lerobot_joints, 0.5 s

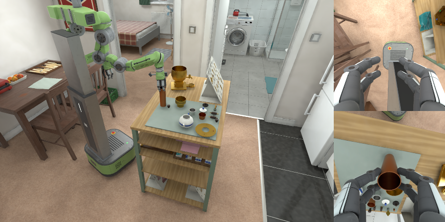R joints 62 -24 81 55 131 134 34, 275 -566 1039, 5 -9 -99, 83 56 0, 34, tips 19 -25 146, 18 25 146, -18 24 145, -18 -24 146. L joints -22 -53 40 117 132 131 -116, 236 134 940, 0 0 -100, 0 -100 0, 40, tips 18 28 146, 18 -28 146, -18 -28 146, -18 28 146. Torso joints 838. Base. Camera -722 -1493 1794, 61 54 -58, 66 -76 -2
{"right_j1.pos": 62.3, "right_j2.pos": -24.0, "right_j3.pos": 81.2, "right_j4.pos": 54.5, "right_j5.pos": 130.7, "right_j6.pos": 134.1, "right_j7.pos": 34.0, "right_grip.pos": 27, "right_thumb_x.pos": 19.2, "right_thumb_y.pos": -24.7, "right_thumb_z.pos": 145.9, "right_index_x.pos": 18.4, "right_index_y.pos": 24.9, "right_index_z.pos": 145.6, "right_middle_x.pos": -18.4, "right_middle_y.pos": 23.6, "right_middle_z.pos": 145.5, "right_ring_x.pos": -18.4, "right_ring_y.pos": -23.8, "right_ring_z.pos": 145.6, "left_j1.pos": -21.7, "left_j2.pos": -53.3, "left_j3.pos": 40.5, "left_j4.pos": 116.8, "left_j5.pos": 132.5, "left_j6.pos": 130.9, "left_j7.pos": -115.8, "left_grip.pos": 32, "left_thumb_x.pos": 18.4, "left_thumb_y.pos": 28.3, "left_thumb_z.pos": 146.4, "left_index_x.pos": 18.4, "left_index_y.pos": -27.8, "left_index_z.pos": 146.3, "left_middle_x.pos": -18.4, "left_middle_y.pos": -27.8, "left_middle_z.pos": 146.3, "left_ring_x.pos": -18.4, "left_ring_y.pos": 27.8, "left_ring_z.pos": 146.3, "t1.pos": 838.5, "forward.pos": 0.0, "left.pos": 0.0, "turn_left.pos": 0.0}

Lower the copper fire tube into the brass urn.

{"right_j1.pos": 50.6, "right_j2.pos": -11.9, "right_j3.pos": 87.3, "right_j4.pos": 41.6, "right_j5.pos": 121.0, "right_j6.pos": 145.3, "right_j7.pos": 29.7, "right_grip.pos": 14, "right_thumb_x.pos": 18.1, "right_thumb_y.pos": -5.1, "right_thumb_z.pos": 137.9, "right_index_x.pos": 18.4, "right_index_y.pos": -4.3, "right_index_z.pos": 133.6, "right_middle_x.pos": -18.4, "right_middle_y.pos": -2.9, "right_middle_z.pos": 134.5, "right_ring_x.pos": -18.4, "right_ring_y.pos": 3.7, "right_ring_z.pos": 134.1, "left_j1.pos": -21.7, "left_j2.pos": -53.3, "left_j3.pos": 40.4, "left_j4.pos": 116.8, "left_j5.pos": 132.5, "left_j6.pos": 130.8, "left_j7.pos": -115.8, "left_grip.pos": 32, "left_thumb_x.pos": 18.4, "left_thumb_y.pos": 28.0, "left_thumb_z.pos": 146.3, "left_index_x.pos": 18.4, "left_index_y.pos": -27.5, "left_index_z.pos": 146.3, "left_middle_x.pos": -18.4, "left_middle_y.pos": -27.5, "left_middle_z.pos": 146.3, "left_ring_x.pos": -18.4, "left_ring_y.pos": 27.5, "left_ring_z.pos": 146.3, "t1.pos": 838.7, "forward.pos": 0.0, "left.pos": 0.0, "turn_left.pos": 0.0}
